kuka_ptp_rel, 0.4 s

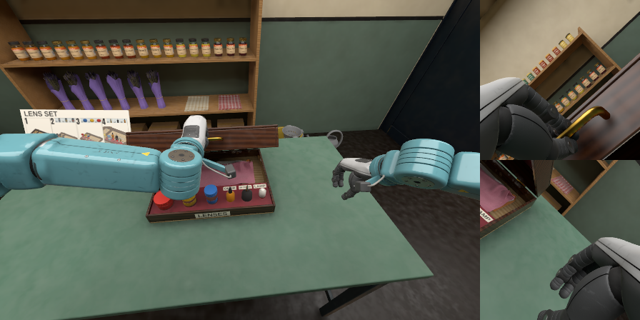R joints 88 79 -94 128 -130 61 -119, 437 -323 182, 0 0 -100, 100 0 0, 28, tips 15 25 125, 21 68 125, 4 68 125. L joints 96 26 -103 117 8 -90 102, 560 62 293, 66 1 -76, -75 -1 -66, 0, tips 17 -39 124, 25 -48 125, 4 -45 122. Torso joints 371. Base. Head -5 42. Camera 131 -7 594, 74 -6 -67, -9 -100 0

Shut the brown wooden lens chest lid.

R: PTP_REL {A1 -0.07, A2 -0.09, A3 -0.05, A4 -0.08, A5 -0.09, A6 -0.04, A7 0.06}
R: GRIP(27.8)
L: PTP_REL {A1 -2.65, A2 -0.20, A3 -2.63, A4 2.34, A5 -5.29, A6 -3.15, A7 2.33}
L: SET_thumb({thumb_x 1.3, thumb_y -0.4, thumb_z -0.4})
